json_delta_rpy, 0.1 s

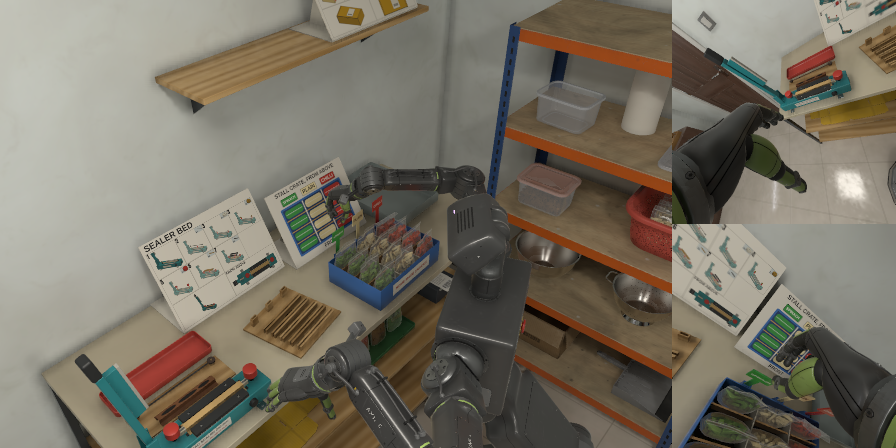R 535 -400 239, 11 -4 -99, 93 -35 12, 22, tips 15 29 125, 24 65 125, 6 65 125, -9 40 66, -21 39 59. L 308 360 344, 0 0 -100, -100 0 0, 96, tips 15 12 123, 21 -106 124, 4 -106 125, -13 -107 122, -28 -104 102. Base. Camera -59 1019 1361, 31 -74 -60, -93 -37 -4

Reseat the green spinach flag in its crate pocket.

{"right": {"position": {"x": -0.3, "y": 0.6, "z": -8.3}, "grip": 0.23}}
